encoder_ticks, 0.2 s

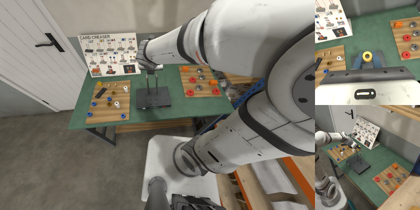R joints -40 -4 127 -46 32 -109, 464 227 260, 64 3 -77, 6 -100 1, 27. Torso joints 449. Base. Camera -8 156 646, 53 5 -85, 9 -100 0
1593,2004,3490,1523,2414,805,27,449,0,0,2048

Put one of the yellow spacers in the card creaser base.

1620,1996,3511,1517,2391,795,0,449,0,0,2048
